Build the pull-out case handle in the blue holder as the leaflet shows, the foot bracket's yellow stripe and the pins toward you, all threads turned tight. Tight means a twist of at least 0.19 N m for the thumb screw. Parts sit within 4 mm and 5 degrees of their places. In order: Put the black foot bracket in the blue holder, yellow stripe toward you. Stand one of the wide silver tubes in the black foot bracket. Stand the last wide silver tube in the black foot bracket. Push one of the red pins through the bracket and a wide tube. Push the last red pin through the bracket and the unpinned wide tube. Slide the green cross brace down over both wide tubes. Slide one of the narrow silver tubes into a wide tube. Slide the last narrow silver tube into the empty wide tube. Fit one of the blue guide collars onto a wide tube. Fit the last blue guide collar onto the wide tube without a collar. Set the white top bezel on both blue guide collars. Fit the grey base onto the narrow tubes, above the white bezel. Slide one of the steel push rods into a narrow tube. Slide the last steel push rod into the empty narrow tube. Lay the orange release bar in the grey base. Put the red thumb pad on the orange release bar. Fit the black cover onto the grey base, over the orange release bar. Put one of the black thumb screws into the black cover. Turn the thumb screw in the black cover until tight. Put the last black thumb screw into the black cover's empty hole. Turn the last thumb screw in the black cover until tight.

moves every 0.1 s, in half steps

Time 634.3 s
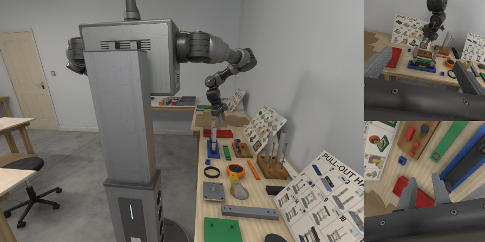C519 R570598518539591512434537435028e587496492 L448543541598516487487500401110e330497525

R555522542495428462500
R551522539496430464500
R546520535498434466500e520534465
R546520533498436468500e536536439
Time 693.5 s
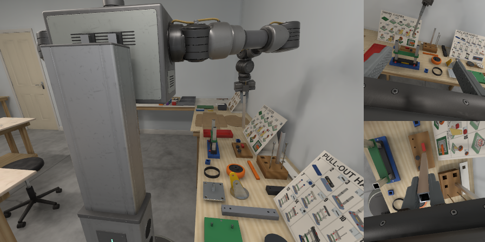C519 R591556498515597519598487486016e598476429 L444543506598516487487500401110e325497490

R429462579500498506500e459454581
R427464573497500508500e451454583
R426466569495500508500e443454584
R426466567491500509500e437460582
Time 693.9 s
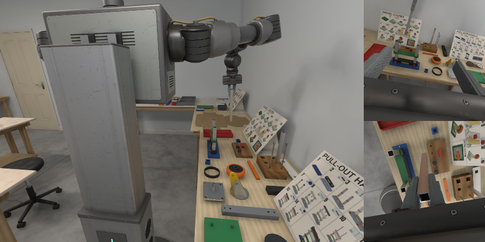C519 R576549514510598517599493487016e588466447 L443543506598516487487500401110e325497490

R426466563487500511500e427460583
R424468557485500511500e417462584
R424468557485500509500
R431478551484500505500e407482578
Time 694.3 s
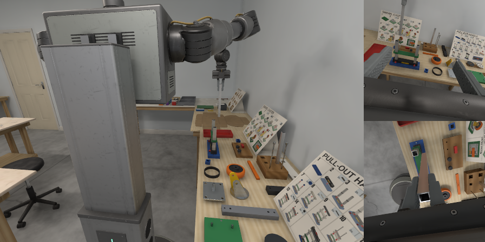C519 R560542527502600506599499487016e571459464 L443543506598516487487500401110e325497490

R454508535488500503500e430498557
R479536519e466514530
R496544506e495522510
R504532500
